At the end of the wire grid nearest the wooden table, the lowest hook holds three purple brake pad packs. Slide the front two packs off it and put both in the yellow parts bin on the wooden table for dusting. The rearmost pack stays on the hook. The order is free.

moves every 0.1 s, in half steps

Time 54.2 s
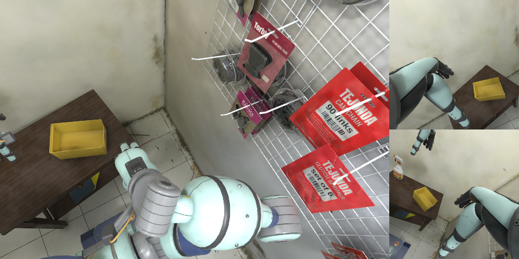C566 R484646283500600500451500587096t515488623i521606624m504606625r487607622e567643256 L405654306500600500549500413096t515512623i521394624m504394625r487393622e366634224

R502500498 L501500496
R505494485503506505500t500503501i500497501m500496500r500496500
R508488463507514513500t500507501i500493501m500493500r500493500
R514484440513522524500t500510501i500490501m500490500r500490500
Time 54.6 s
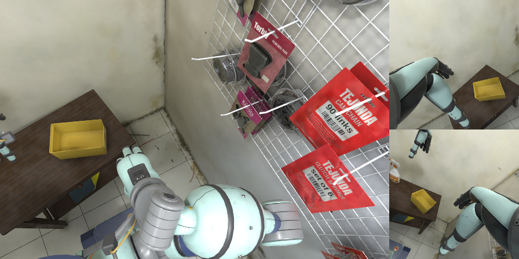C566 R485645279494600503457494590092t515493624i521600626m504601625r488601622e569644254 L405655306500600500549500413096t515512623i521394624m504394625r487393622e366634224

R520480424517528533500t500511500i500490500m500490500r500490500
R527480416521526540500t500510500i500491500m500489500r500490500
R529484416521522542500t500510500i500490500m500489500r500490500
R528488422520516545500t500510500i500490500m500489500r500490500
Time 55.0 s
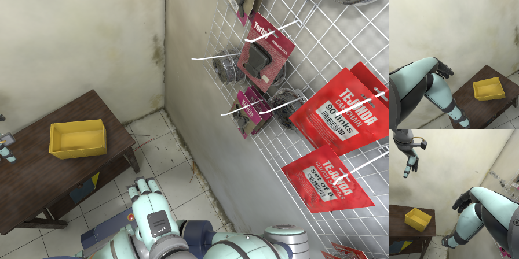C566 R489642263468592521479471593065t515507624i521586626m504587625r488587622e576653242 L405654305500600500549500413096t515512623i521394624m504394625r487393622e366634224

R529490426520508547500t500511500i500489500m500490500r500489500
R530492432523500548500t500511500i500490500m500490500r500489500
R530494438522492546500t500510500i500489500m500489500r500489500
R524492450519482543500t500509500i500489500m500489500r500489500
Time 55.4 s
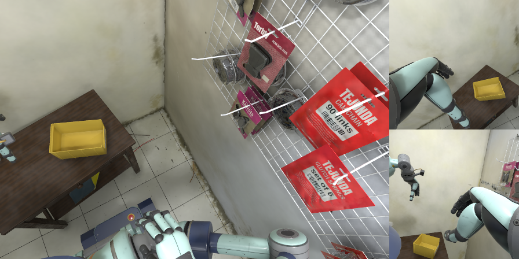C566 R493640251441574533490453588042t515518624i521575626m504575625r488575622e584668239 L405655305500600500549500413096t515512623i521394624m504394625r487393622e366634224

R520490467517472539500t500509500i500489500m500489500r500489500
R509484492513464532500t500510500i500494500m500495500r500495500
R496480519507456525500t500503500i500495500m500495500r500495500
R483478545500452520500t500504500
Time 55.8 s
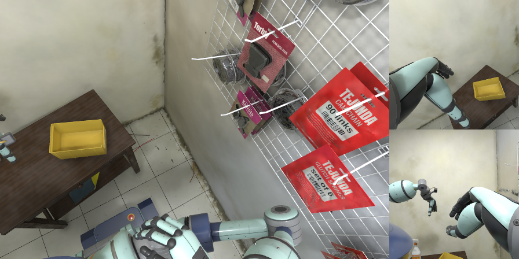C566 R493635249417553517479442579021t515528625i521564626m504564626r488564622e588679255 L405655305500600500549500413096t515512623i521394624m504394625r487393622e366634224

R475476565496450517500t500503499i500497499m500499499
R468476581493450516500t501513497i500492498m500497499
R463480592492450518500t500502500i501500500m500499500
R461486603489452523500t500504499i500498500m500498500
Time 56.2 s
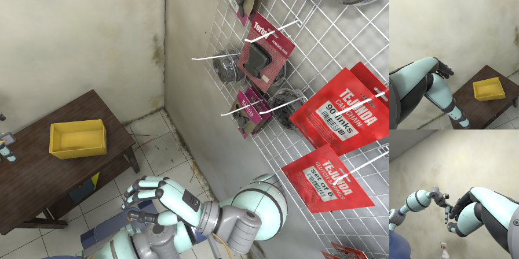C566 R487631264411544487461442571009t516536623i521558625m504562625r488563622e583689280 L405655305500600500549500413096t515512623i521394624m504394625r487393622e366634224

R462494610486458528500t499495502i500504501m500500501
R467498613483464534500t500497501
R471502613480470539500m500501500e455592565
R478504607478476542500t500499500
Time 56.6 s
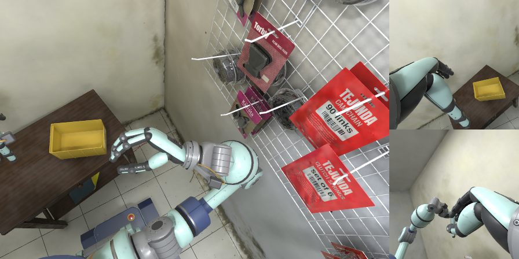C566 R478629290412516456456440567015t515532624i521562625m504562625r488563622e574707298 L405655306500600500549500413096t515512623i521394624m504394625r487393622e366634224

R484504604477480544500
R489504599477484546500
R492508596478488548500
R496510593476492548500
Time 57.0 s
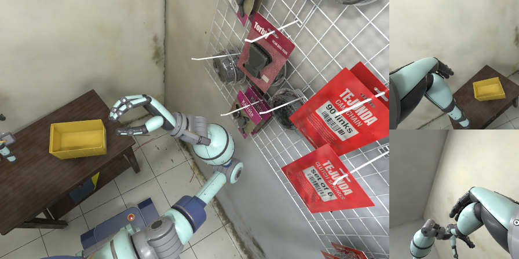C566 R476629311418479446468439572016t515532624i521562625m504562625r488563622e563725306 L405655306500600500549500413096t515512623i521394624m504394625r487393622e366634223

R497512591473494547500
R502516587473496547500
R506520585473498547500
R510526584473502547500
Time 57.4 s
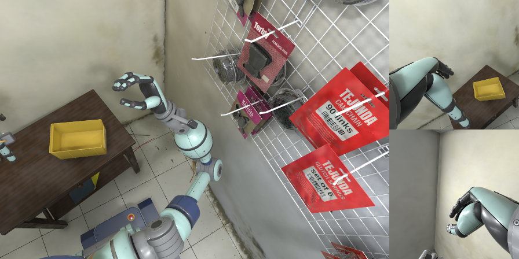C566 R476631328431448451484445582016t515532624i521562625m504562625r488563622e548742309 L405655306500600500549500413096t515512623i521394624m504394625r487393622e366634223

R515532581473504547500
R527544578471510545500
R540554571470514543500
R555562564472520541500
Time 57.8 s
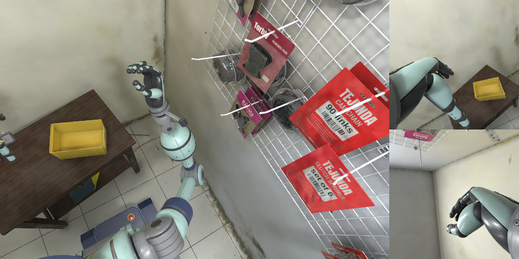C566 R483641348453417471508463593016t515532624i521562625m504562625r488563622e532758306 L405655306500600500549500413096t515512623i521394624m504394625r487393622e366634223

R568568557474526538500
R578576551473530536500e404570451
R585582541473532535500e403564447
R586584530475532534500e403554447
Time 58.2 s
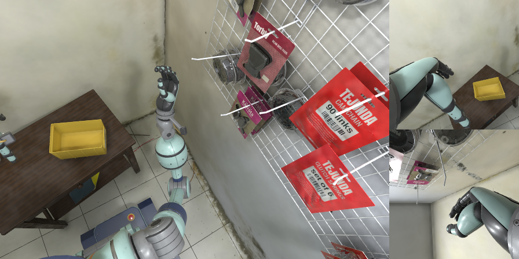C566 R499658360472404497535487593016t515532624i521562625m504562625r488563622e520772295 L405655306500600500549500413096t515512623i521394624m504394625r487393622e366634224

R588584520477534534500e401544450
R588586512476536532500e424534453
R585588504476538532500e466524458
R584588500478538531500e497516466
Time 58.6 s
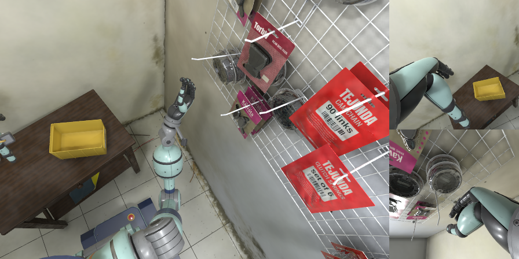C566 R515675364493402516556510583016t515532624i521562625m504562625r488563622e510780282 L405655306500600500549500413096t515512623i521394624m504394625r487393622e366634224

R583586496479538533500e511510475
R585588494481538535500e505506485
R584584492483538534500e505502495
R581578495486536532500e495500505
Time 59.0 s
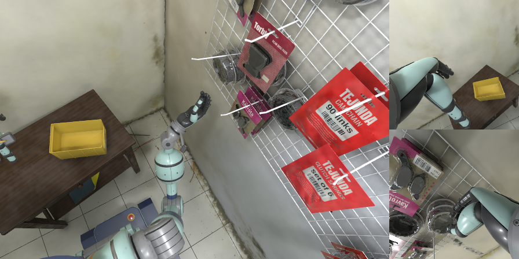C566 R536696364525408529571538559016t515532624i521562625m504562625r488563622e513783276 L405655305500600500549500413096t515512623i521394624m504394625r487393622e366634224

R575568496489534527500e487496515
R565552496495528524500e488492521
R553536497498522517500 L502498498
R534522497498512511500
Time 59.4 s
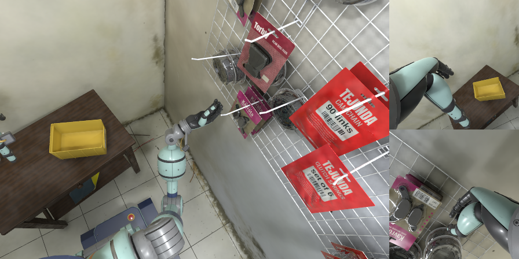C566 R549707364543414526575550543016t515532624i521562625m504562625r488563622e513782277 L405654306500600500549500413096t515512623i521394624m504394625r487393622e366634224

R516510497499506506500
hold
hold
hold
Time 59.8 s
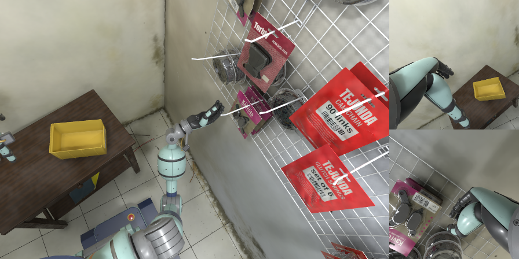C566 R550707364545414526574552542016t515532624i521562625m504562625r488563622e512782277 L405655306500600500549500413096t515512623i521394624m504394625r487393622e366634224

hold
hold
R505496495
hold
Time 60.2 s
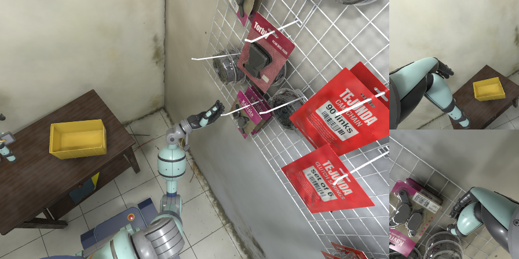C566 R550707364545414526574552542016t515532624i521562625m504562625r488563622e512782277 L405655306500600500549500413096t515512623i521394624m504394625r487393622e366634224

hold
R503498497
R516496499500496502500
R528494498498496502500
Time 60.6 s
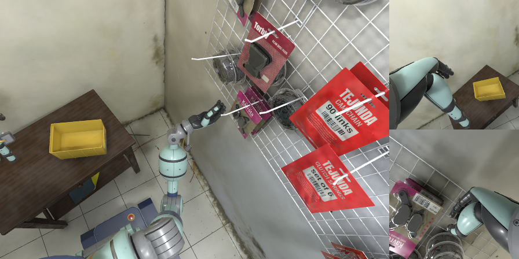C566 R551707364545415526574552543016t515532624i521562625m504562625r488563622e513782277 L405655306500600500549500413096t515512623i521394624m504394625r487393622e366634224

R529492494497496505500
R524492489
R521494481
R517498476
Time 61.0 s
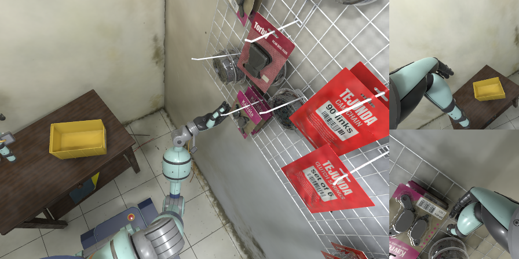C566 R556706362546416528572554544016t515532624i521562625m504562625r488563622e515782276 L405655306500600500549500413096t515512623i521394624m504394625r487393622e366634224

R516498470
R517500466
R519500457503502497500
R518500451506502490500
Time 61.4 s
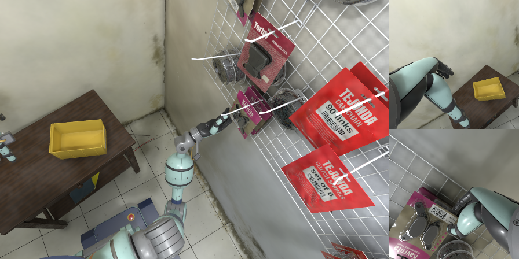C566 R559706356545415528573553544016t515532624i521562625m504562625r488563622e517784270 L405655306500600500549500413096t515512623i521394624m504394625r487393622e366634224

R518498449509502486500
R516498450510502481500e532504460
R513498458514502479500
R512494469515502476500
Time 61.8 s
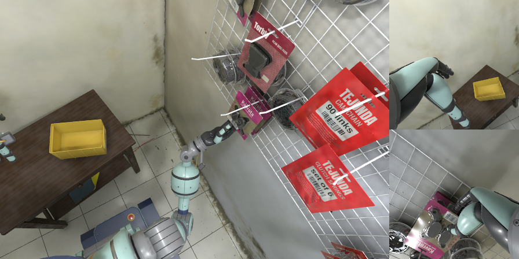C566 R562705345532407519580537547016t515532624i521562625m504562625r488563622e524786260 L405655306500600500549500413096t515512623i521394624m504394625r487393622e366634224

R510494481514502479500
R508494490508502482500
R503494495506500489500
hold
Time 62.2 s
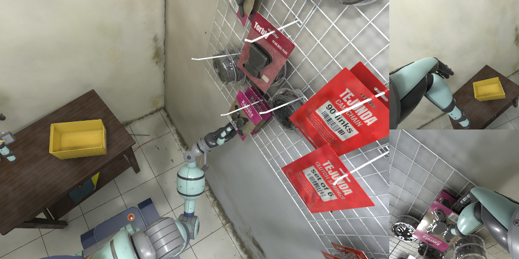C566 R563704343522403513584526548016t515532624i521562626m504562625r488563622e530784256 L405655306500600500549500413096t515512623i521394624m504394625r487393622e366634224

hold
hold
Rt500504500i500496500m500497500r500496500
Rt500505500i500495500m500495500r500495500
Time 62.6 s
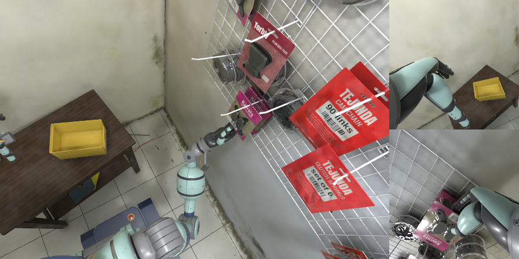C566 R563704343522403513584526548012t515533624i521560626m504561625r488561622e530784256 L405655306500600500549500413096t515512623i521394624m504394625r487393622e366634224

Rt500505500i500494500r500494500
Rt500505500i500494500m500495500r500494500
Rt500505500i500494500m500495500r500494500
Rt500505500i500494500m500495500r500495500
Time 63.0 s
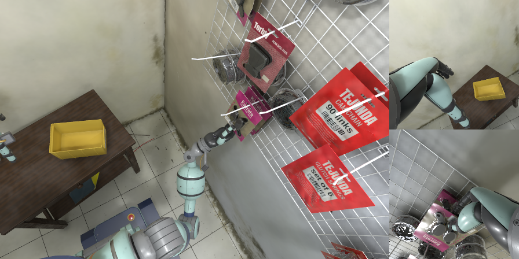C566 R563704343522403513584526548000t515539625i521554626m504554625r487553622e530784256 L405655306500600500549500413096t515512623i521394624m504394625r487393622e366634224

R497498495502500498500i500497499r500496500
R488496492505500493500t501516494i499490496m500497498r500495499
R479496486507500486500t504531483i498482490m501493495
R469498480512500481500t506541474i497475486m501490494r501493497
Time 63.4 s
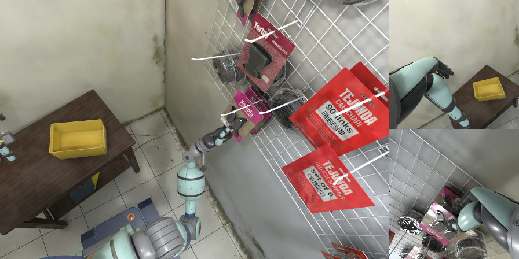C566 R559703341515402509585518549000t516542624i521553626m505552624r487550622e532784255 L405655306500600500549500413096t515512623i521394624m504394625r487393622e366634224

R462500477512500481500t506539475i497474486
R458504478i497473486m500490495
R458504478503500495500
R462496477t504537477i497471485
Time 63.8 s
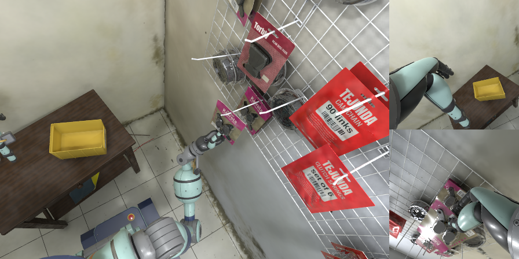C566 R550704337508400505586509550000t517543623i522554626m505551624r487548621e532784252 L405655306500600500549500413096t515512623i521394624m504394625r487393622e366634224

R467492479
R471486480
R471482482
R470480482
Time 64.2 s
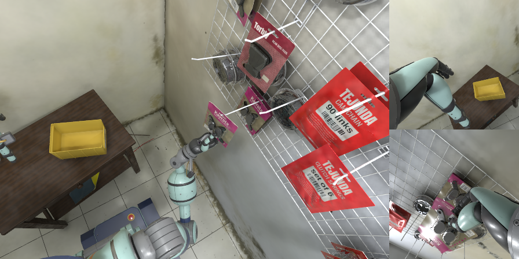C566 R544701334508400505586509550000t517543623i521554626m504551624r487548621e528785250 L405654306500600500549500413096t515512623i521394624m504394625r487393622e366634224

R467484480
R462488475e488502511
R462492474e506498511
R464494475i497471483e508498510
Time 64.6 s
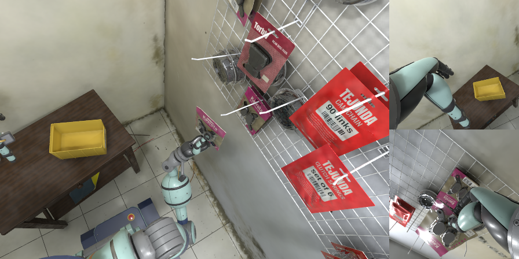C566 R536699330508400505586509550000t517543623i521554626m504551624r487548621e527786249 L405655306500600500549500413096t515512623i521394624m504394625r487393622e366634224

R473496481e497500513
hold
hold
hold
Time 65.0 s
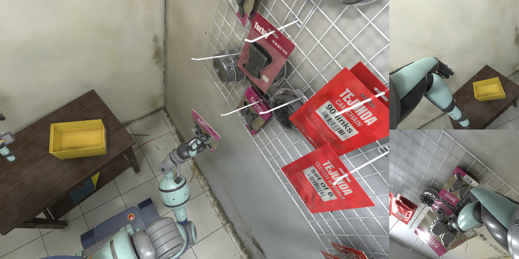C566 R532699328508400505586509550000t517543623i522553626m504551624r487548621e527786249 L405655306500600500549500413096t515512623i521394624m504394625r487393622e366634224

R503498497t503537477i497471484m500492495
R490500500501502494500
R467500507503502485500
R442504517507504476500
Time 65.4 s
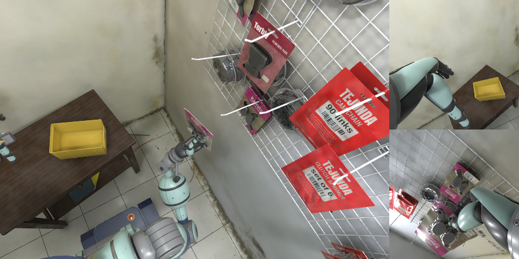C566 R529699328503400504587504549000t516543623i521554626m503551624r487548621e528785250 L405654306500600500549500413096t515512623i521394624m504394625r487393622e366634224

R423506525509504467500
R409510532510502461500
R397514533511500455500
R393516533512500450500
